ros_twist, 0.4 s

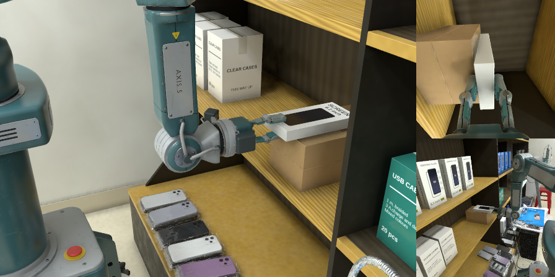R 507 -282 114, 100 -9 0, 0 1 100, 21. Camera 29 -901 488, 42 79 -46, 88 -47 -1

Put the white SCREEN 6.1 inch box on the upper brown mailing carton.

twist: {linear: {x: 0.000, y: 0.000, z: -0.008}, angular: {x: 0.00, y: 0.01, z: -0.02}}
gripper: {position: 0.036}
